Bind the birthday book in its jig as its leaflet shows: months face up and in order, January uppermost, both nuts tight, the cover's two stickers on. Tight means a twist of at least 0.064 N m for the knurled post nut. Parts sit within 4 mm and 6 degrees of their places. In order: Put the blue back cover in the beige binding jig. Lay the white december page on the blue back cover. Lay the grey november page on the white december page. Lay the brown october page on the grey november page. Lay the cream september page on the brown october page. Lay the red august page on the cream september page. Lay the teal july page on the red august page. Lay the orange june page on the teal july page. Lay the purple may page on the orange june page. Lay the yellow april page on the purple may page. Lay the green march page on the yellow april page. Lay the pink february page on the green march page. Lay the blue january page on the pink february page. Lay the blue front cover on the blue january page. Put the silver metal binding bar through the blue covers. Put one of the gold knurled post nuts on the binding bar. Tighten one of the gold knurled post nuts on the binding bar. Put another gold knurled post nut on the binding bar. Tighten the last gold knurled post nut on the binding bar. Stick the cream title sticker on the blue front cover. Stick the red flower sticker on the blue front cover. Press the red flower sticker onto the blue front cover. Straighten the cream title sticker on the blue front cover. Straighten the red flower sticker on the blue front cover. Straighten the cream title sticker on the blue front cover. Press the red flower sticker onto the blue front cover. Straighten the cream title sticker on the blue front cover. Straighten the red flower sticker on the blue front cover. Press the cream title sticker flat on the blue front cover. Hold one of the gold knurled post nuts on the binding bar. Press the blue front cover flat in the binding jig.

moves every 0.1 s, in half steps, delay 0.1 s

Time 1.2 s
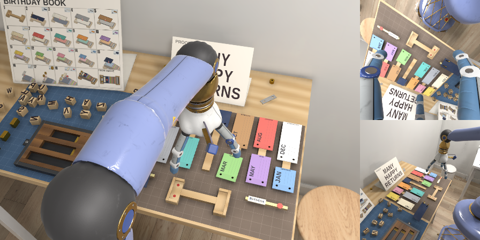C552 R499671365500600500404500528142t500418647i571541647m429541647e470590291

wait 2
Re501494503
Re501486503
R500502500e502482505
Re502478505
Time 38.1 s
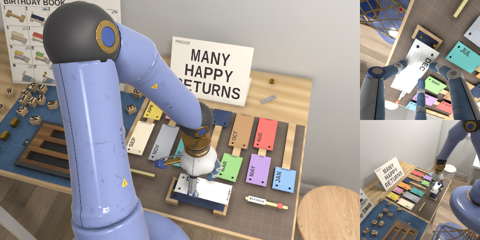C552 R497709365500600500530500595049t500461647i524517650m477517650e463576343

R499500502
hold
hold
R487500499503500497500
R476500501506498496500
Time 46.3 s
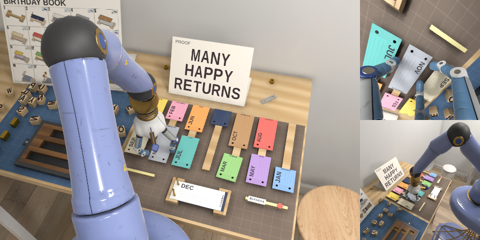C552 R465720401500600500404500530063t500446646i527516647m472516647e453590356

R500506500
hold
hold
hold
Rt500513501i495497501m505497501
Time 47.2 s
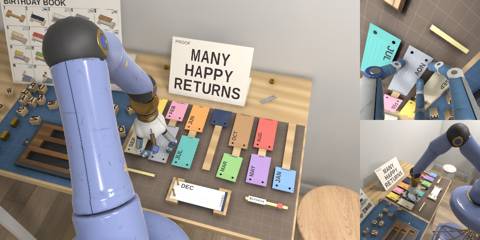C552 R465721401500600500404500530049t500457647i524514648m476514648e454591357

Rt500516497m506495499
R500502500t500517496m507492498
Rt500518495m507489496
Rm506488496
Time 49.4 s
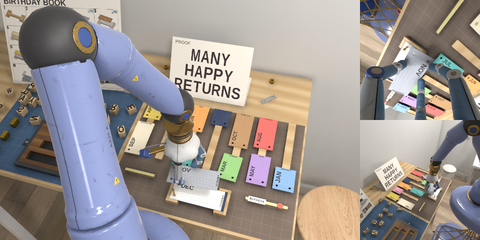C552 R489708372500600501526499597048t500461647i522517649m477516649e455577343

R517506479e516500502
R508504490
R503502497
R501500498
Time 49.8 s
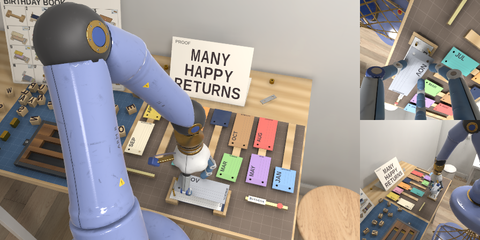C552 R493709366500600500530500595048t500461647i522517649m477516649e460576343

hold
hold
hold
R488502504501498498500
R476506505
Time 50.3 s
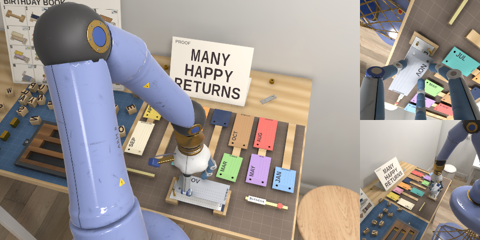C552 R493709366500600500530500595048t500461647i522517649m477516649e459576343

R477506504501498498500
R487506501
R495504502
R499504502
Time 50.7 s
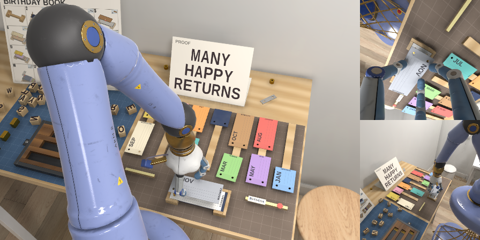C552 R489711367501600501528499596048t500461647i522517649m477516649e457576343

hold
R498502499
hold
R499500497
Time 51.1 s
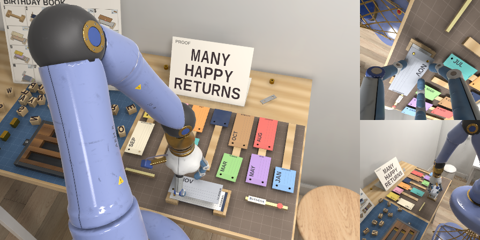C552 R489711367501600501528499596048t500461647i522517649m477516649e457577344

R502500496
R503500499
R504500502
hold
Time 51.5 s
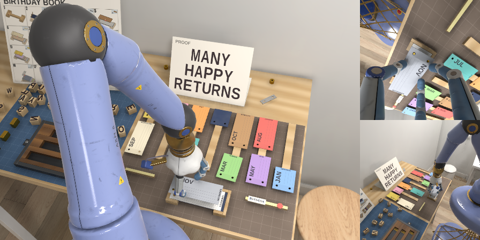C552 R489711367501600501528499596048t500461647i522517649m477516649e458577344

R500502500
R500506500
R500512500
R500518500
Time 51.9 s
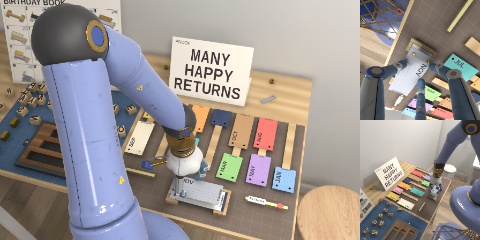C552 R489712367501600501528499596048t500461647i522517649m477516649e458577344

R500522500
R500528500t500503500i498495500
R500532500
R500522500i501497500m504488497
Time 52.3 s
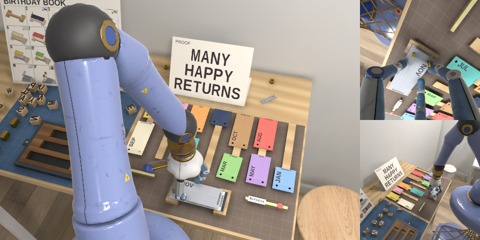C552 R489717367501600501528499596046t500459647i519516648m478515648e461579347

R501510498t500506499m503491498
R500504500
Ri501498500m502492498
hold
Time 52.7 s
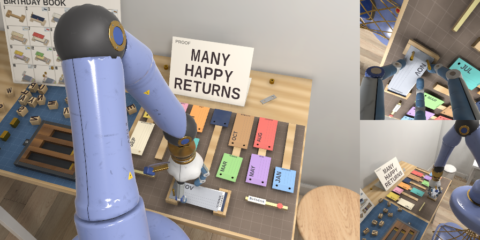C552 R489719367501600501529499596046t500458648i519515648m478513648e463581350

hold
Rt500484500i506503500m494503500
Rt500483500m495503499
Rt500482500i505503500
Rt500487498i507504500m495503500
Rt500498499i508505501m498501501
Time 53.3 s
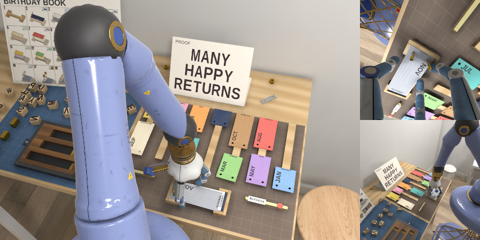C552 R489720367501600501529499596060t500444648i522517647m475515647e463581350

Rt500503500i507505502m500500501
Rt500506501i502502502
Rt500504500i498499501
Ri495498501
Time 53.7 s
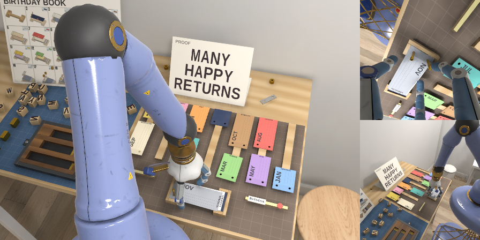C552 R489719367501600501528499596068t500441647i527520648m473516648e463581350

R500502500i495498501
Ri494497501
Ri493496499
Rt500503499i500495498m499500498
